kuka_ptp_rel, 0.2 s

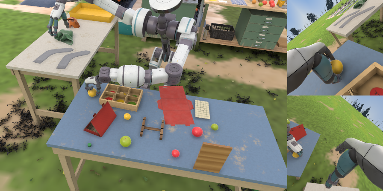R joints 33 107 21 100 101 -72 16, 643 -559 419, 0 0 -100, 100 0 0, 119, tips 21 -14 152, 30 130 154, 6 130 155. L joints 112 7 -87 75 99 -51 -30, 731 -295 37, 0 -9 -100, 1 100 -9, 38, tips 22 -17 153, 22 -97 154, 9 -54 87. Torso joints 364. Base. Camera 1735 455 1074, -71 -25 -65, -38 92 6

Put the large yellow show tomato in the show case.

L: PTP_REL {A1 0.20, A2 0.04, A3 0.16, A4 0.12, A5 0.04, A6 -0.21, A7 0.16}
L: GRIP(22.9)
L: SET_middle({middle_x 0.0, middle_y -0.3, middle_z -2.5})
